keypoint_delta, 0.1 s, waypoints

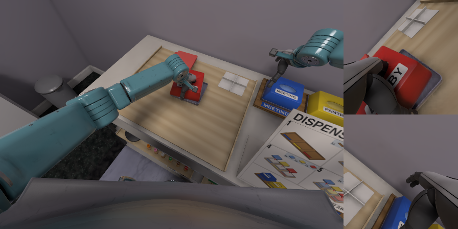R 414 412 437, -3 100 7, 52 -4 85, 96, tips 15 -32 111, 21 126 111, 4 126 112. L 73 535 438, -6 99 -9, -55 -10 -83, 52, tips 14 -5 123, 21 -79 125, 4 -65 123. Base. Camera 566, 0 86 51, 100 0 0

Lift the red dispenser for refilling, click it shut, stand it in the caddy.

R501501501499499499499499499t499499498i500500500m500500500 L499501499500500498504500506t500500500i500500500m500494504 B500500500
